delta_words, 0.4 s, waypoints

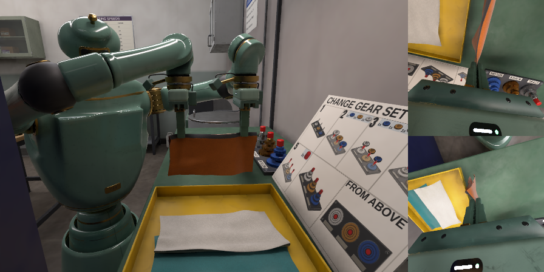R -65 150 592, 0 100 -1, -4 1 100, 2. L 110 151 602, 0 100 1, -4 -1 100, 2. Base. Camera 322, 0 26 97, 100 1 0

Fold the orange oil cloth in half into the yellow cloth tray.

R right 0 open 2 L right 0 close 2 B524476501
